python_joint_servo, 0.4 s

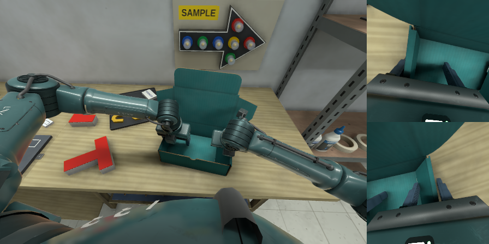R joints 55 23 -76 109 30 -93 75, 465 -45 46, 50 0 -87, 2 -100 2, 44. L joints 78 40 -101 108 -121 70 -104, 460 142 16, 27 -2 -96, 0 -100 2, 80. Torso joints 379. Base. Head 15 46. Camera 105 21 508, 67 18 -72, 26 -97 0
right.servo_j([0.951, 0.406, -1.318, 1.909, 0.516, -1.621, 1.304])
right.gripper.move(0.044)
left.servo_j([1.357, 0.697, -1.766, 1.891, -2.111, 1.218, -1.812])
left.gripper.move(0.080)
torso.move(0.379)
base.move(0.000, 0.000, 0.000)
head.move(0.262, 0.803)

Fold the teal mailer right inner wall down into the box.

right.servo_j([0.940, 0.394, -1.346, 1.872, 0.489, -1.618, 1.293])
right.gripper.move(0.004)
left.servo_j([1.346, 0.676, -1.782, 1.870, -2.126, 1.228, -1.805])
head.move(0.260, 0.802)
